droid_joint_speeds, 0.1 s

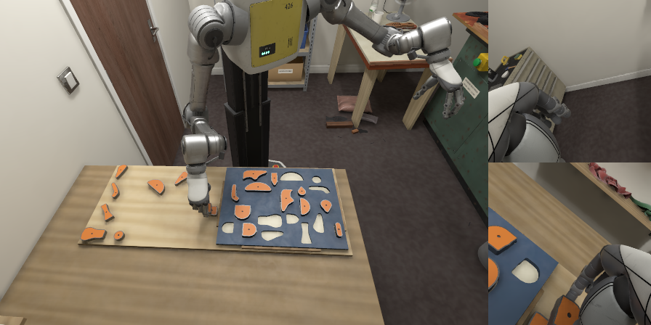R joints -14 13 13 126 4 -80 22, 400 -479 957, 0 0 -100, 86 -50 0, 22, tips 14 24 134, 17 75 135, 7 49 68, -11 47 60. L joints 23 54 -17 129 40 -91 46, 583 340 1162, 0 0 -100, -100 0 0, 104, tips 9 10 133, 25 -112 135, 6 -113 135, -11 -113 131. Torso joints 915. Base. Camera 892 -568 1737, -58 30 -75, 51 86 -6

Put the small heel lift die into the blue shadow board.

[0.39, 0.00, -0.31, -0.34, -0.40, -0.12, 0.46, 0.93, 0.000, 0.000, 0.000, 0.000, 0.000, 0.000, 0.000, 0.000, 0.000, 0.000, 0.000, 0.000, -0.02, 0.00, -0.01, 0.01, -0.02, 0.01, 0.00, 0.00, 0.000, 0.000, 0.000, 0.000, 0.000, 0.000, 0.000, 0.000, 0.000, 0.000, 0.000, 0.000, 0.009, 0.000, 0.000, 0.00]
